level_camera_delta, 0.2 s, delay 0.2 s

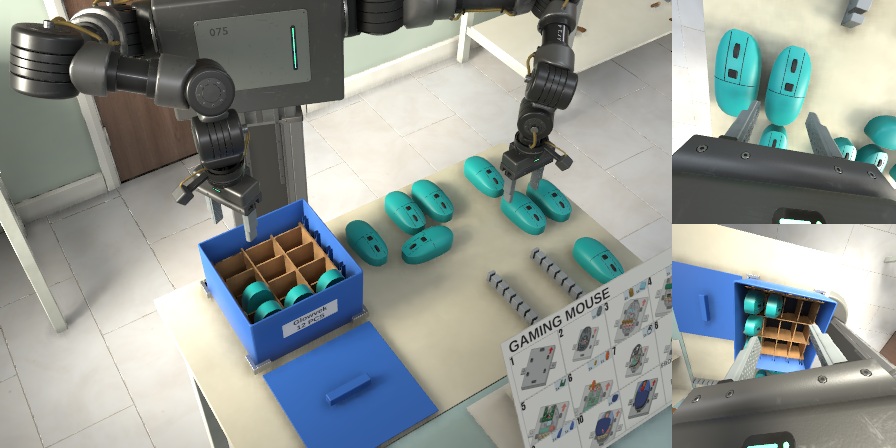R -202 976 910, 0 100 0, -82 0 57, 68. L 389 1189 1201, 1 100 -2, -85 0 -52, 65. Base. Camera 2078, -2 73 68, 100 2 0

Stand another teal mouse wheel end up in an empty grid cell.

R500501499 L502546498502501502500 B500500500
